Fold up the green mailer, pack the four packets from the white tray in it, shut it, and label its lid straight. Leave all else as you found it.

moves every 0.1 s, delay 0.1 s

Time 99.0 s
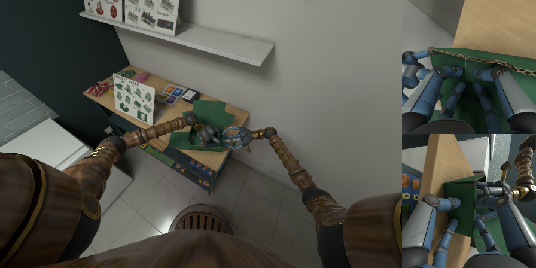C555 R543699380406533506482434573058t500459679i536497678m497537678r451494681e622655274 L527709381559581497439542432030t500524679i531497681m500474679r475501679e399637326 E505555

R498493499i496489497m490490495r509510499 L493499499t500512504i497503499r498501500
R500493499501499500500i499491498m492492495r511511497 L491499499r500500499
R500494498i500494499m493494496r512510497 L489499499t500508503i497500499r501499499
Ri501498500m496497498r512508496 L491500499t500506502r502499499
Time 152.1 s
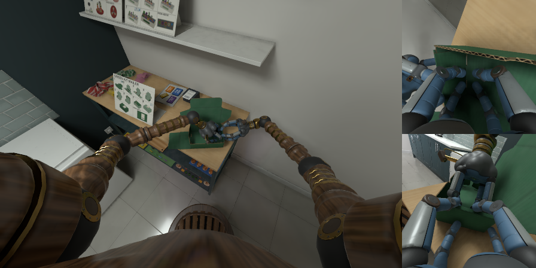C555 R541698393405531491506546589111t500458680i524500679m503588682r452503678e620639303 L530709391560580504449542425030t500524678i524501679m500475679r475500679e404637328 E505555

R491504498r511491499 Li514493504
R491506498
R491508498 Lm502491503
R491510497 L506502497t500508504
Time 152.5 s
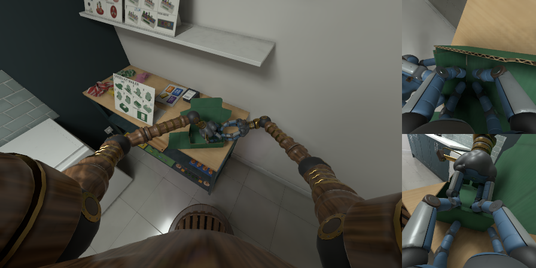C555 R541698394405531491507546589110t500458680i524499678m503587682r452502678e620640303 L530709391559580504449542425030t500524678i524500679m500474679r475500679e404637329 E505555

R492512497i502502501r508498501 L506503497i515494504
R492514497i503503501r507497502 L505503497
R492515497i502505501
R492516497i500506499r507497501 L505503498m502493503
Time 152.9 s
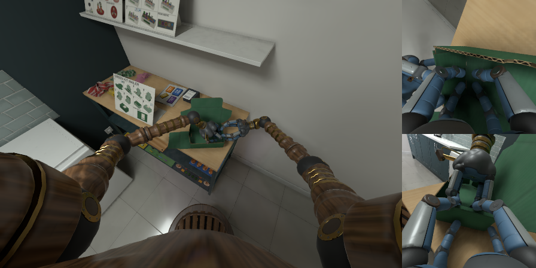C555 R541699395405531491507547588111t500455681i527499680m505585682r454501679e619640304 L530709391559581505449542425030t500523678i525500679m500473679r475499679e404637329 E505555

R492517496i497506498r507497501 L504503498m503494502r500501500
R492518496i493505496r508498501 L504504498
R492519496 L503504498t500510505m503495502
R492519495i494500499r503501500 Lt500511505i512494504m503496502r499502501
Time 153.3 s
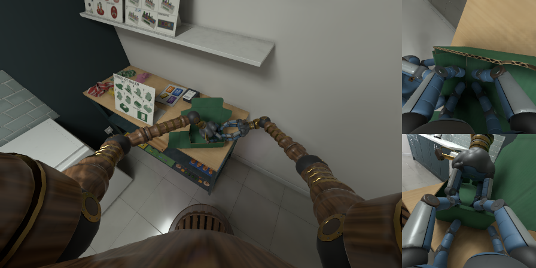C555 R542700395405530491507549587112t500453682i529500680m506584682r456499679e618640306 L530709391559581505449542425030t500522678i526500679m500472680r476499678e404637330 E505555

R492520495i490500497r504503499 Lm503497501
Ri489501497r505504499 Lt500512505i510494503m503498501r498503501
R493519495i487504495r506505500 Lt500513505m503499501
Ri485506493r507507500 L503504498
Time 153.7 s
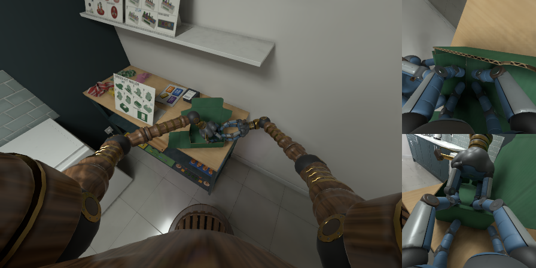C555 R542700395405529491507550586113t500452682i528498681m506584682r456499678e618640306 L530709391559581505449542425030t500522678i527500679m500472680r476499679e404637330 E505555

Ri485508493r507508501 Lt500513505i509494503m503500500r498503501
Lr497503501
Lt500514505m503501499
Li508494503r497504501
Lt500514506
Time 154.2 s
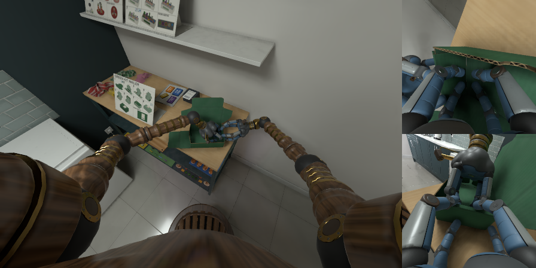C555 R542700396405529491507550586113t500452682i528499681m506584682r456499678e618640306 L530709392559581505449542425029t500522678i527500679m501473680r476499678e404637330 E505555

L502505498t500514506i507494503m501500500
L501505498m500501500r496503501
R494519495 L499505498t500515506
L498505498i507494503m499501500r496503502
R495519495 L496505498i506494502
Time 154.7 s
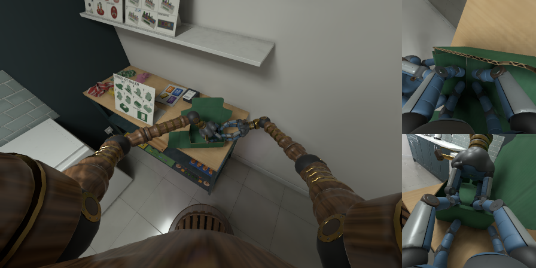C555 R542700395405529491507550587113t500452682i528499681m506584682r457500679e617640306 L530709392559580505449542425028t500523678i526500680m502475679r476500678e404637330 E505555

R496519496 L494506498m499500500
L492506498i504496501
R497519496 L491506498t500516506i502498501m499500500r495503502
L491507498i498502499
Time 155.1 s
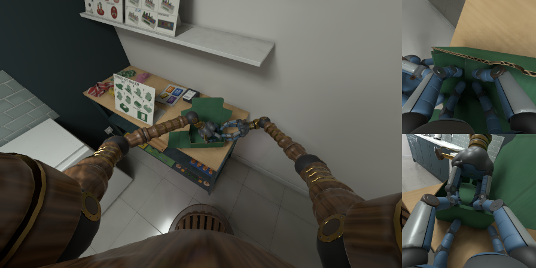C555 R542700396405529491507550586113t500452682i528499681m506584682r457500679e617640307 L528709391559580505449542425029t500523678i531495681m501475679r476500679e402638329 E505555

L491507499i495504498
Ri495502497r501501500 L492507499i494505498
Ri492503496r502502500 Lr495503502
Ri490505495r503503500
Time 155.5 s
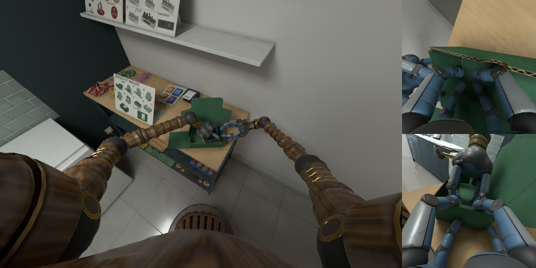C555 R542700396405529491507550586113t500451682i530498681m506584682r457499678e618640307 L526709391559580505449542425029t500523678i526499680m500475679r476501679e401638327 E505555

Ri486507493r504506501 Lr495502502
Ri485510493r506507501
R499517495i485511493r507509501 Lt500515506
R499513496
R499509496 Lr495501502
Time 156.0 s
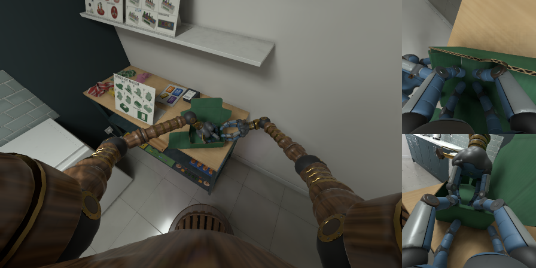C555 R542700396405529491507550586113t500452682i530499681m506584682r457500678e618640306 L526709391559580505449542425029t500524678i525500679m500475679r476501679e401638327 E505555

R499505497e501502497
R500502498
R501500498
R502498499i494494497r504496498 L498505499
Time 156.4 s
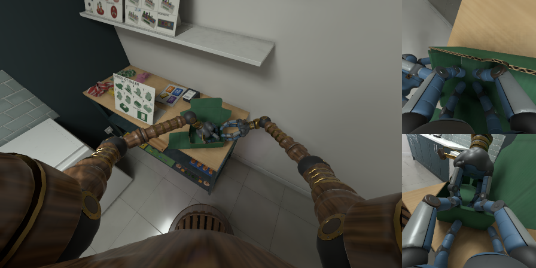C555 R541699394405531491508548587111t500456681i528503680m504587682r456503680e620639304 L526709390559580504449541424030t500524678i525500679m500475679r475501679e400638327 E505555

R502497500i493489496r504491497 L496503499
R501497499i495489497r499492499 L494502498t500514505r495500502
R501496499t500511496i500497500m501495500r497499500 L492501498t500513505
R501496499i503504502r497503501 L493500498
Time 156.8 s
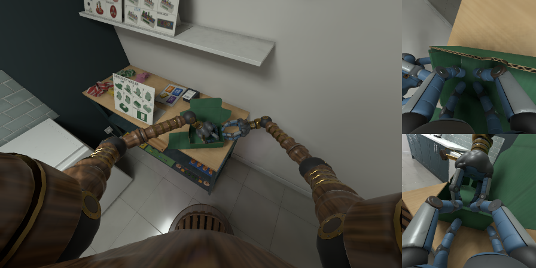C555 R542697393405530492507546588096t500468678i521495676m504583682r461497677e621640301 L524708389559581504449541424031t500526679i525500679m500475679r473501680e399638325 E505555

Ri504505502r498503501 L495501498t500510504r499499501
Ri503504502 Lt500508503r503499499
Ri502502501m500499500 L499503498t500506502r504499498
Lt500505502
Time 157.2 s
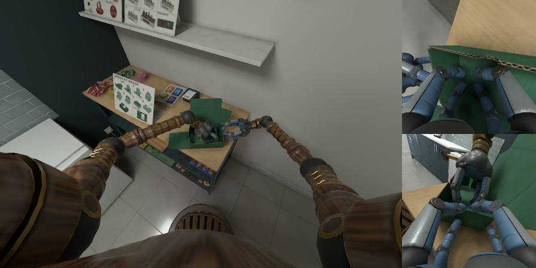C555 R543696393405530492507545589084t500476674i524499678m504579682r458500678e621640301 L523708389559581505449541424034t500529681i525500679m500475679r471500681e398638325 E505555

Lr502500499
Lt500504502
Lt500503501
R499500499 Lt500503501
Lt500502501
Lt500502501
Lt500501500
Rt500492503i507500500m497507498 Lt500502500i501500500
R502495497t500484504i515500500m496505497r503500500 L498496500501501500500t500508500i506500500m500494500r494500500e500495504
R506488494m496498497 L495489501501502500500t500515500i512500500m500488500r488500500e497491506
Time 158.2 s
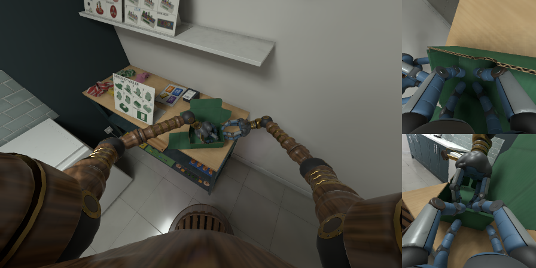C555 R543696393405530492507545589083t500476675i525500679m504579682r458500679e621640301 L523708389559581504449541424032t500527680i525500679m500475679r475500679e398638325 E505555

R508486492503499500500t500492502m498494498 L491480500500502500500t500514499i514500500m500486500r486500500
R507489492507497500500m499490499 L488474497500502500500t500506499i510500500
R504492493511496499500m500488500 L484467495t500500499
R501495495514494499500m500488500 L479462494t500498500e480484501
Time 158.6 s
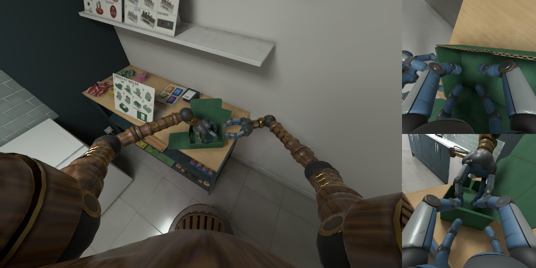C555 R546692391405530492505541591097t500460679i539500679m500577679r460500678e625639297 L519701389559581503447541426060t500542679i538500679m500462679r462500679e393634325 E505555

R500498496516493499500m500488500e501497504 L472465493499500501500
R500498496517493499500m500488500e501497502 L466472492499501502500
R500498496518493498500m500488500e500499500 L459482493499501503500
R500498495518493498500m500488500e500500499 L454489493499500504500
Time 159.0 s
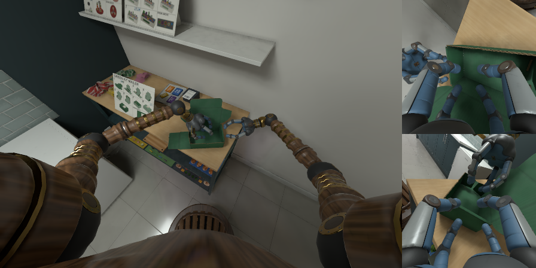C555 R546690389406534491497518598082t500460679i539500679m500562679r461500678e627639295 L508686386557582503446541426060t500540679i540500679m500460679r460500679e382627323 E505555

R500498495517493499500m500488500e500501499 L453494492498499504500
R500498495517493499500m500488500e500501499 L455496492497497504500
R501498496517494498500m500492500e501500498 L461497493495494503500
R501498496517494498500t500503499i495500499m500498499r505500499e501500498 L466498493494492502500
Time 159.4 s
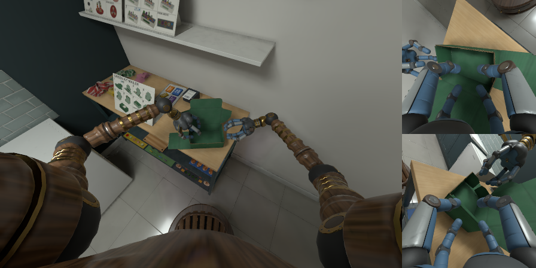C555 R547690388408538490487494599069t500460679i539500679m500549679r461500678e628640293 L490683384553585503445537425060t500540679i540500679m500460679r460500679e370622315 E505555

R501498495517493499500t500500499i501500500m500495500r500500501e500501498 L470499493492489500500
R501498495517493499500t500499500i501500500e500502497 L475499493491487499500
R501498495517493498500e501502497 L477500493491486499500
R500498495517493498500r499500500e501502496 L478500493490485499500
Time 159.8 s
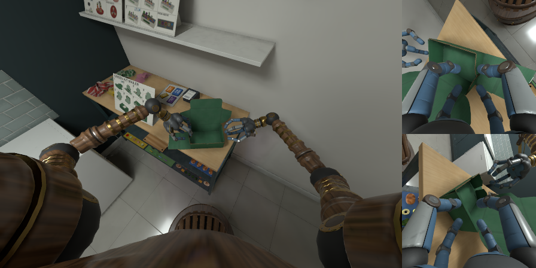C555 R547690387410542492477469592062t500461678i538500679m500542679r462500679e629641290 L476682381552585502457528414060t500540679i540500679m500460679r460500679e363622306 E505555

R500498495516493499500e501502496 L478500494490485498500
R501498496516494499500 L478499494491485498500
R499497496513495499500 L478500493491486498500
R497496496509496498500 L478501492491486498500
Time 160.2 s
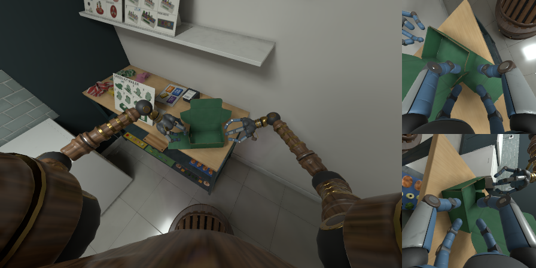C555 R548689385411546494466445576060t500460679i540500679m500540679r461500679e630642287 L465682378554584502482514403060t500540679i540500679m500460679r460500679e358624297 E505555

R496495498505498498500 L477505492491487497500
R494494498502499498500 L475511492493490496500
R492494498501500497500 L472520491495493494500e497512472
R489493499501500496500 L469527490497496492500e499515468
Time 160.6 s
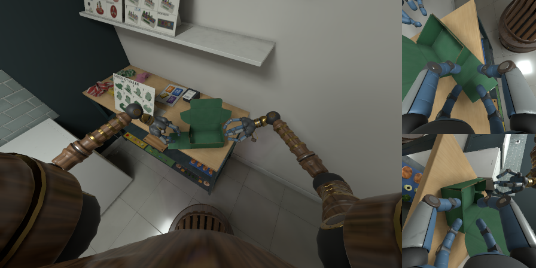C555 R546687384413549495462439569060t500460679i540500679m500540679r461500679e631642286 L455685375558582503501502400060t500540679i540500679m500460679r460500679e355627287 E505555

R484493500500500491500 L467532490499498491500e503518467
R478494500500500486500 L467536489500500491500
R474494501501500483500e506477525 L477526492501500494500
R472494501501500482500e503473531 L492510496
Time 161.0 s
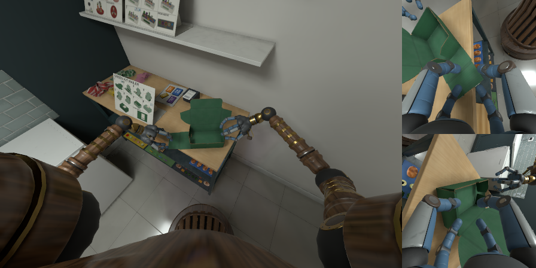C555 R540685385419558496456443569060t500460679i540500679m500540679r461500679e633638290 L443696372567574503505499400060t500540679i540500679m500460679r460500679e357635271 E505555

R472496501501500482500e498472535 L500500499
R473499502501500483500e492473537 L501499499
R473508502501500484500
R473518503501500486500 L501499499500500500500
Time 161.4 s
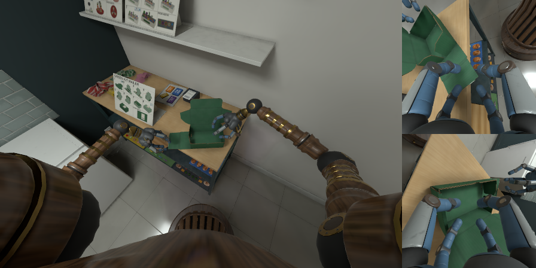C555 R527685386440580496440458568060t500460679i540500679m500540679r461500679e633626305 L439701370569572504505500400060t500540679i540500679m500460679r460500679e357637269 E505555

R474530503501500489500
R475538503501500491500
R482540502501500494500e474507515
R490536501501500497500e482508507
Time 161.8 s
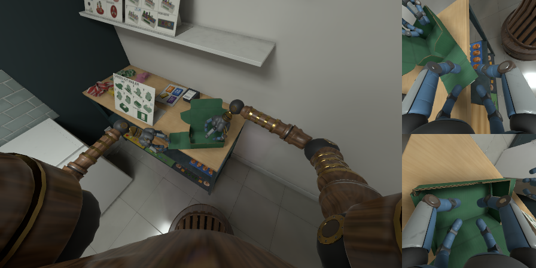C555 R516698388455589497433469568060t500460679i540500679m500540679r461500679e622624316 L439701370570572504505500400060t500540679i540500679m500460679r460500679e358637269 E505555

R497527500 L501498498
R500520498
R501512498
R500511499r498498501
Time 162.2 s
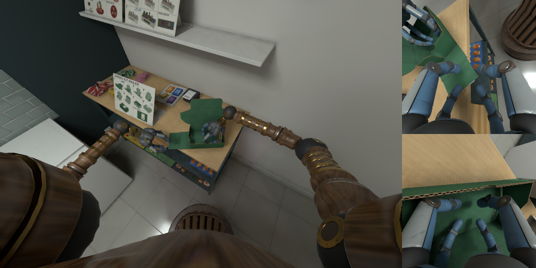C555 R513709388458591497432471568057t500463678i540500679m500540679r462501678e616627318 L439701370569572504505500400060t500540679i540500679m500460679r460500679e358637269 E505555

Rt500494503r497496502
Rt500493504r496495502
R500509500501500501500t500492504r495494502
Rt500491505r494493503
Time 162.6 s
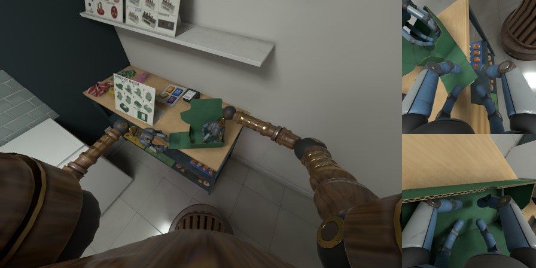C555 R513710389459591497432472568055t500465676i540500679m500540679r463503677e616627320 L439701371570572504505500400060t500540679i540500679m500460679r460500679e358637270 E505555

R500510499t500490505 L501499500
R500510499t500489505r493493503 L502498500
Rt500489505r492493503
Rt500488505r492493503
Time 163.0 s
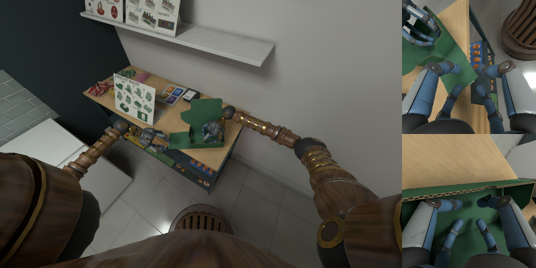C555 R513709389460591497432472568056t500464677i540500679m500540679r463502678e616627320 L439701371570572504505500400060t500540679i540500679m500460679r460500679e358637271 E505555

Rt500487505r491493503
hold
Rt500486505r490493503 L501502500500500499500
L501508500500500495500
Rt500485506r489493503 L501514500500500491500
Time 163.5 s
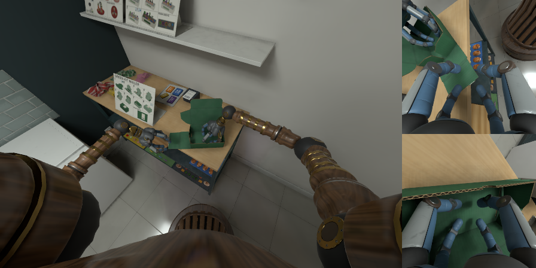C555 R513709389460591497432472568057t500463677i540500679m500540679r463500678e616627320 L439701371570571504505500400060t500540679i540500679m500460679r460500679e358637270 E505555

L501518500501500488500
Rt500484506r488494503 L504519500501500487500
L511515499500500489500
Rt500484505r488495503 L515508500500500491500
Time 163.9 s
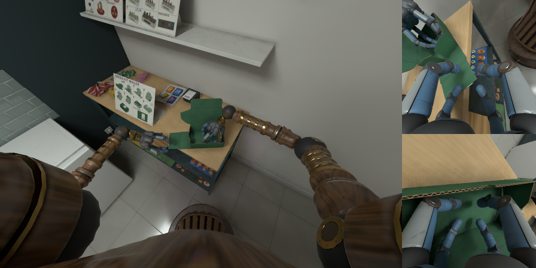C555 R513709389460591497432472568058t500463678i540500679m500540679r462499678e616627320 L440707371580560504505500400060t500540679i540500679m500460679r460500679e365646268 E505555

Rt500483505r488496504 L515499501501500493500
L512491500501500494500e504504501
Rr487497504 L507484499500500494500
Rt500483505 L504480500500500494500
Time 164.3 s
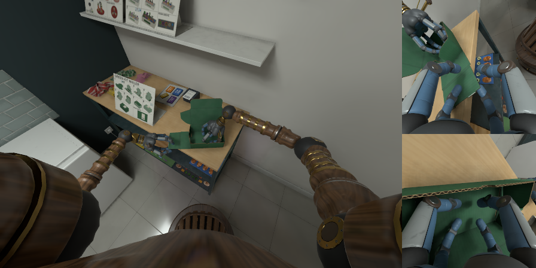C555 R513709389460591497432472568058t500462678i540500679m500540679r462498678e615627320 L446708371588548504505500400060t500540679i540500679m500460679r460500679e370650268 E505555

L505479501500500496500
Rr486498504 L508479501500500499500r501500500
L513478504500500505500
Rr486499505 L517478506500500509500
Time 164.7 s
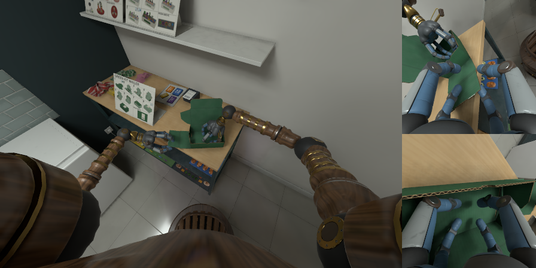C555 R513709389460591497432472568058t500462678i540500679m500540679r462498678e616627320 L448700372590543504505499400060t500540679i540500679m500460679r459500679e370650268 E505555

Rr485499505 L519478507500500511500e485481517
Rr485500505 L520478508500500511500e485479521
Rt500483505 L523476509500500510500r503499499
Rr484500505 L527475510500500510500
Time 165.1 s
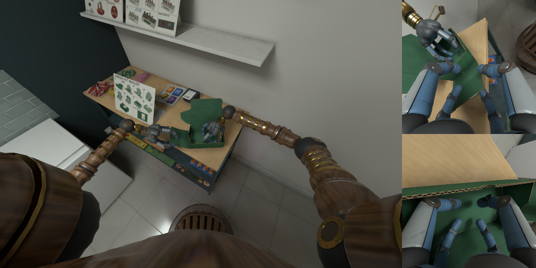C555 R513709389460591497432472568058t500462678i540500679m500540679r462498678e616627320 L454692375583555504505500400060t500540679i540500679m500460679r459501679e364642274 E505555

Rr484501505 L530476511500500510500
L531478511500499509500
Rr483501505 L532481511500499508500e503481539
Rr483502505 L534484511500500508500e506480542
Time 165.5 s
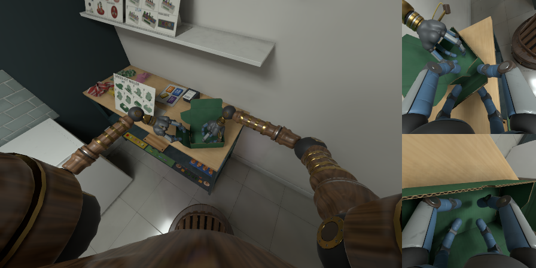C555 R513709389460591498432472568058t500462678i540500679m500540679r462498678e616627320 L466682379574568503505500400060t500540679i540500679m500460679r460501679e362634289 E505555

L535488511500500508500r503498500
Rr482502505 L536491510500500508500
Rr482503505 L537495509500500508500
Rt500482505 L527497508500500507500r502499499
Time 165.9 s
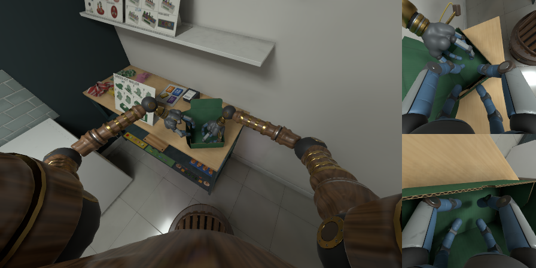C555 R513709389460591498432472568058t500462678i540500679m500540679r462498678e616627320 L482675385563578502505499400060t500540679i540500679m500460679r461500679e366625308 E505555

Rr481503506 L493496505501500501500e497493503
L463495502501500495500e480501475
Rr480503506 L449495501501500493500e477505465
Rr480504506 L451497501502501494500e482506467
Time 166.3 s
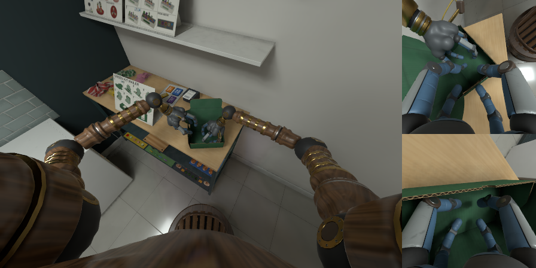C555 R512709389459591498433471568058t500462678i540500679m500540679r462499678e615627319 L480674387560580503505500400060t500540679i540500679m500460679r461499679e365622310 E505555

L458500501504503495500r500500499e487506472
Rr480504505 L465503500505506496500r499501500e490506477
Rr479504505 L471506499508509497500e494507481
L474508498510510497500e496508482
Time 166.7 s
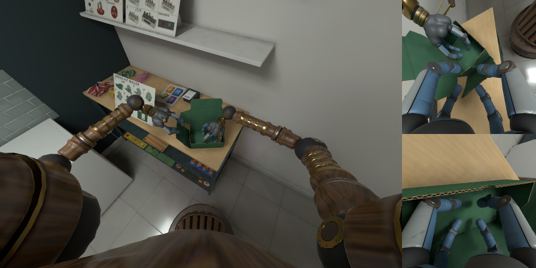C555 R513709389459591498432471568058t500462678i540500679m500540679r462499678e616627319 L462673387567574504500505400060t500540679i540500679m500460679r462499678e359625297 E505555

L477510498511511497500
Rr479504506 L479511498512512498500
L480512498512512499500
Rr478504505 L480512498512512498500
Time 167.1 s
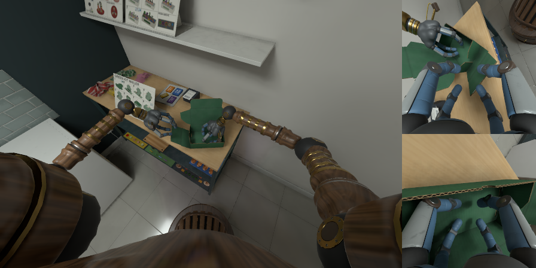C555 R513709389459591498432471568058t500462678i540500679m500540679r461500678e616627319 L451677387571570505484523404060t500540679i540500679m500460679r461500678e358629288 E505555

Rt500482504 L480511498512512498500
L479511498512511498500e500505491
L480512498512511498500
Rt500482505r478503506 L481515498512511498500
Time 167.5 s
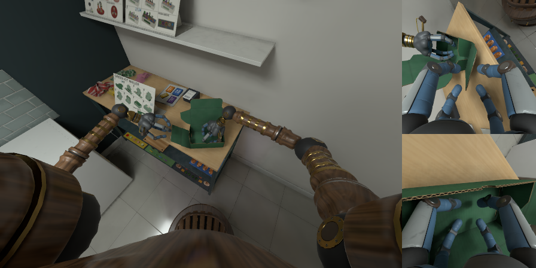C555 R513709389459591498433471568058t500462677i540500679m500540679r461501678e616627319 L441682386575566505469541414060t500540679i540500679m500460679r461500678e358633283 E505555

Rt500491503i498500499m500498499r491501503 L485522499509509498500
Rt500499501i493500498m500493498r503500500 L490531501506506497500
Rt500504499i489500496m500489496r509499497 L495540502503503497500e515514504
Rt500504499i489500496m500489496r511498497 L499540502501501497500e514512505
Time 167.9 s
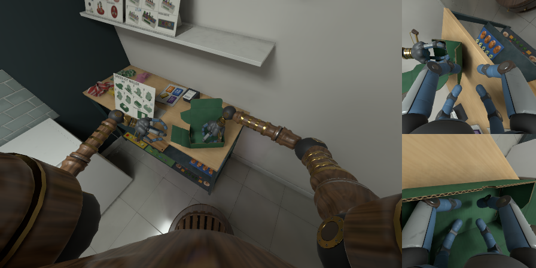C555 R513709389459591499433471568055t500463676i537500678m500537678r461502678e616627319 L434692386578562504460555426060t500540679i540500679m500460679r461500678e362638281 E505555

Rt500501501i494500498m500494498r507497498 L500524501
Rt500497503i501500500m500501500r500499500
Rt500494504i505500502m500505502r495499502
Rt500492505i507500503m500507503r493500503
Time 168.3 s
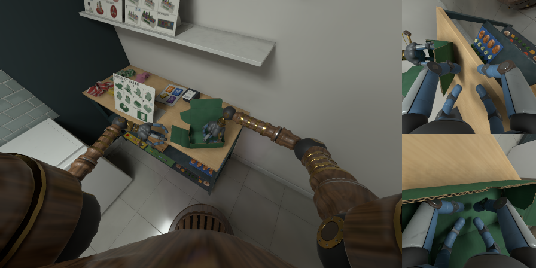C555 R513711388459591497432472568037t500472673i528500675m500528675r472500674e616628318 L433703386580560503461556427060t500540679i540500679m500460679r461500678e365642281 E505555

Rt500491505i506500502m500506502r493500503
Ri505500502m500505502r492500504
R499506498t500490505 L506501500500499499500
R499507498r492500504 L513502500500499498500
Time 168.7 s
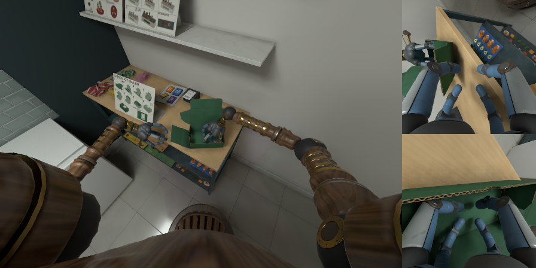C555 R513710389459591498432471568045t500471674i536500677m500536678r470500675e616628318 L433703386580560504461556427060t500540679i540500679m500460679r461500678e365641281 E505555

R499508498i502500500m500502500 L519500499500500498500
Rr491500503 L523495500500500498500
R499509498 L527490501
L530487501e502500506
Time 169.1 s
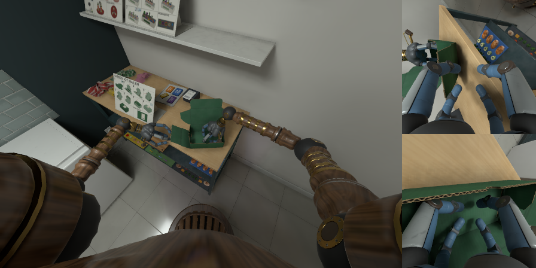C555 R513710389459591498432471568047t500471674i538500678m500538678r470500675e616628319 L441703386582558504463557427060t500540679i540500679m500460679r461500678e368644282 E505555

L534487501e503500508
Rr491499504 L536490501e506502509
L536493501e508503509
L534494501e509504510
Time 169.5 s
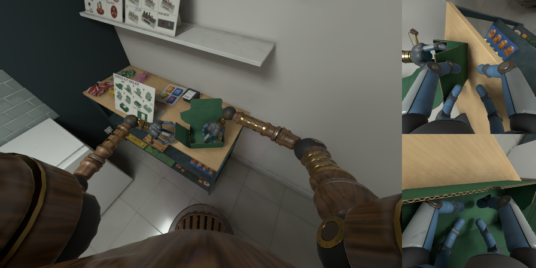C555 R513710389459591498432471568048t500471673i538500678m500538678r470501675e616628319 L455698387582558504463557427060t500540679i540500679m500460679r461500678e369644285 E505555

L532495501e509503509
L531495501e509503510
L529496501e508502510
L527497501501500501500
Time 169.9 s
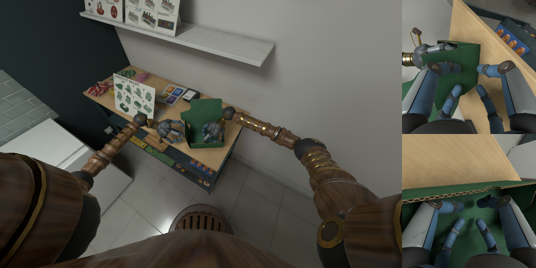C555 R513711389459591498432472568048t500471673i538500678m500538678r470501675e615628319 L469696388582558504463557427060t500540679i540500679m500460679r461500678e373646289 E505555

L523498500500500504500
L521501500500500507500
L516506500i503498501m502497501
L512512499500500501500i504497502m503495502
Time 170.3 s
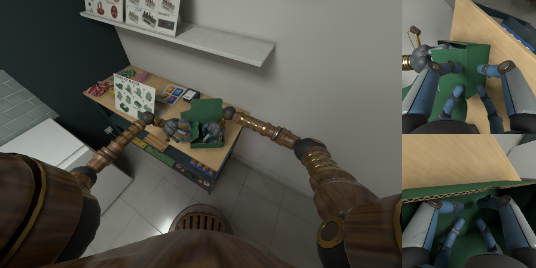C555 R514711389459591498432472568048t500471674i538500678m500538678r470500675e616628319 L477695389579561504461556427057t500540679i537502678m498464677r461500678e375644294 E505555

L506515499500500498500i503498501m502495502
L503515499500500497500
L501511499m499498501
Li498502500r499499501
